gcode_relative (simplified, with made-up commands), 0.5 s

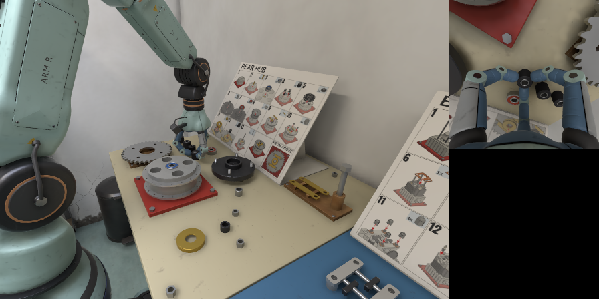R 353 149 12, 0 0 -100, 0 100 0, 23, tips 0 -19 133, 18 10 133, -17 10 134. Base. Camera 66 -462 345, 49 76 -42, 84 -54 1

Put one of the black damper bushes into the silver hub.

G91 G1 X0.1 Y0.1 Z-0.6 A0.0 B0.0 C0.0 S6.2
M100 (thumb) 0.0 4.4 -3.2
M100 (index) -6.3 -3.3 -4.7
M100 (middle) 6.3 -3.7 -5.6
